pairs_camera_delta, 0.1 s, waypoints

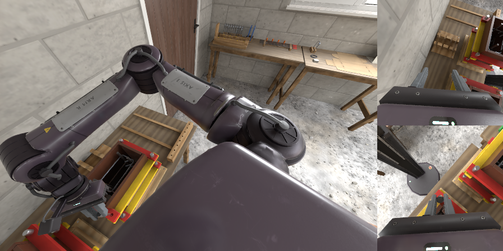R -287 285 405, 13 84 53, -94 28 -21, 17. L -674 229 317, 8 13 99, 99 14 -10, 60. Base. Camera 810, 0 -60 -80

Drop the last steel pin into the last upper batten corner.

R: position x=+1 y=+2 z=+2 rotation rx=+0.3 ry=+0.1 rz=+0.3 grip=-17 | L: position x=+0 y=+0 z=+0 | base forward=+0 left=+0 turn_left=+0.0
